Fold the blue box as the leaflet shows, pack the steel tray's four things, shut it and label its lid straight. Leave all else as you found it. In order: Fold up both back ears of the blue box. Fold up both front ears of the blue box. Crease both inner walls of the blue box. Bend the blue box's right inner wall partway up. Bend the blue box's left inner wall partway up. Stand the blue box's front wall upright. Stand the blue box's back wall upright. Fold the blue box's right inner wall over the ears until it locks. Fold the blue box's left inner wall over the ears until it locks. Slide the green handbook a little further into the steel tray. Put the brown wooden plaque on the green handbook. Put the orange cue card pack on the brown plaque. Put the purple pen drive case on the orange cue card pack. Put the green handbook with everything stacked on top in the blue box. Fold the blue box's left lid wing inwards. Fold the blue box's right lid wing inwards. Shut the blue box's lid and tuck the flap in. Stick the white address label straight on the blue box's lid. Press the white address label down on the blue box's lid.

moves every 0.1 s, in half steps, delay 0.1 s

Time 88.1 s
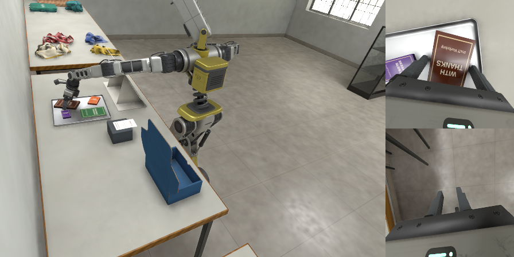C535 R506686708478593530580500560032e590629703 L327717582466594498494500600102e406636556

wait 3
L500502500500500500495
hold
hold
L512476496500496500500
L531454491500492500500
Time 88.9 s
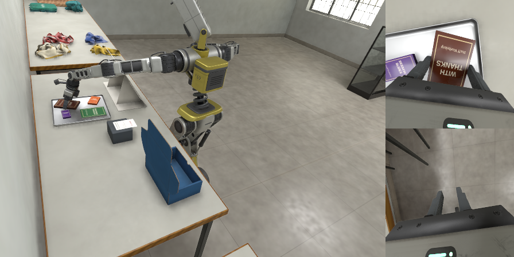C535 R506686708478593530580500560032e590629703 L327717582466594498494500600086e406636556

L556460481500484500500
L581484474500478500500
L592498471500474500500
L593500473502474499500
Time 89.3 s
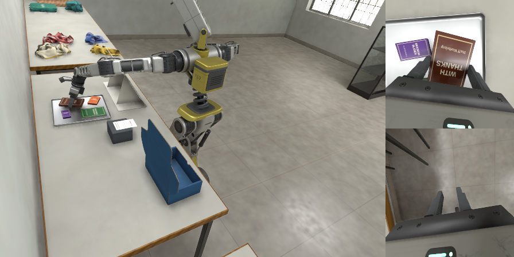C535 R506686708478593530580500560032e590629703 L339711579466594494483500598086e408628540

L593500473502474499500
L595500471499472498500
L592502471499474498500
L584506474500476500500
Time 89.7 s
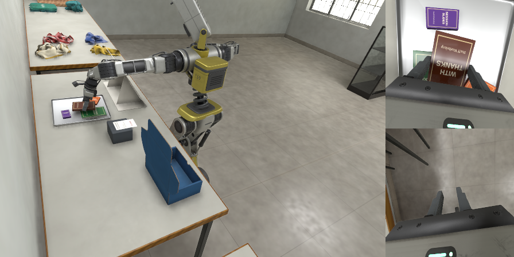C535 R506686708478593530580500560032e590629703 L362710572468594487461500592086e414624524

L555518482500484500500
L522528493
L504522499
L500508500500500500519
